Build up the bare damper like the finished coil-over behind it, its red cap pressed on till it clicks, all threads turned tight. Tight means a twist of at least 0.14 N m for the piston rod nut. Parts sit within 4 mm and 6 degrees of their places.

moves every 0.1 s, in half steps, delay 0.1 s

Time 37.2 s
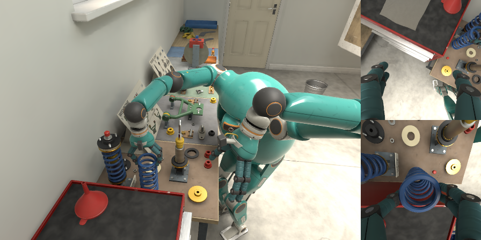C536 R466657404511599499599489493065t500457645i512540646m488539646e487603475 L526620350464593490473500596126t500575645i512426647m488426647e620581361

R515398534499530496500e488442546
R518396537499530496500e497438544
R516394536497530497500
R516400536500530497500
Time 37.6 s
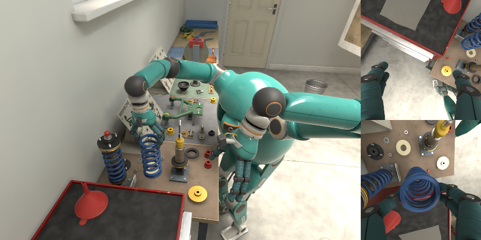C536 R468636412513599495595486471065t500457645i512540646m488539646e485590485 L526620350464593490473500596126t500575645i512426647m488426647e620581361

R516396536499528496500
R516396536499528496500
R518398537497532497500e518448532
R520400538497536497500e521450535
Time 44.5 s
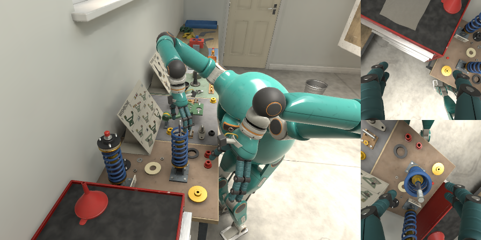C536 R498635441507599490550488414098t500441645i512556647m488557646e481577521 L526620350464593490473500596126t500575645i512426647m488426647e620581361

R526492523509494492500
R534554529514494491500
R539592532512492490500e484526493
R542610533512490490500e480532491
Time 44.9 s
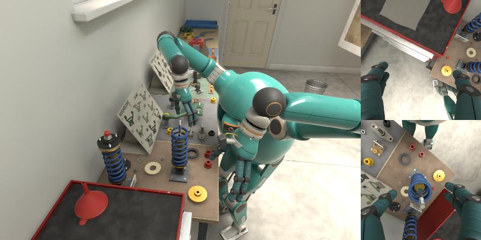C536 R505643447513599499554492416097t500442645i512556647m488557646e479579521 L526620350464593490473500596126t500575645i512426647m488426647e620581361

R543610534512492490500e477538485
R542612535514492489500e477544478
R539610538515490487500e475548476
R534608545511490494500e478548482
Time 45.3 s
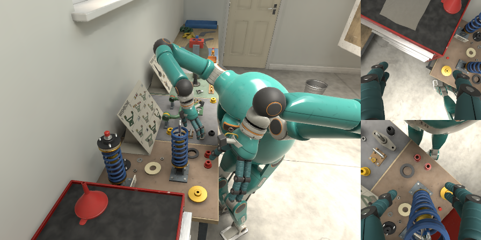C536 R514667456521597511559496419097t500442645i512556647m488557646e474589516 L526620350464593490473500596126t500575645i512426647m488426647e620581361

R525602552503490503500e483536495
R508590566491492518500e489516522
R490572573480494532500
R487568563480496529500
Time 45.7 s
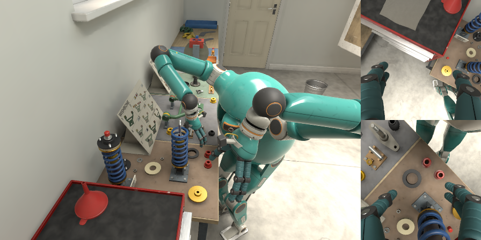C536 R516687469509599506564499423097t500442645i512556647m488557646e472593519 L526620350464593490473500596126t500575645i512426647m488426647e620581361

R487570541487498519500e497504497
R491576520494500508500e494522474
R497572505e486548470
R500548500 Le501500502
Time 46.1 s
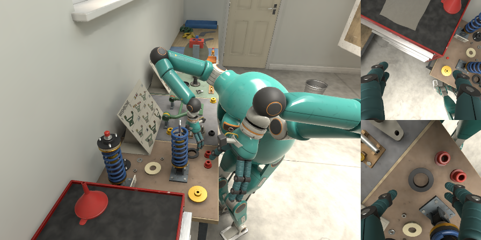C536 R514703475501600500564499423097t500442645i512557647m488557646e470599516 L526620350464593490473500596126t500575645i512426647m488426647e620582361

hold
L501496502498500501500
hold
hold
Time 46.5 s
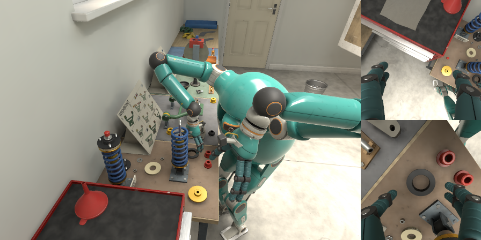C536 R514705475501600500564500423097t500442645i512557647m488557646e469601515 L526620350464593490473500596126t500575645i512426647m488426647e620581361

hold
hold
R500522500
R503544500
R503548500500498500500
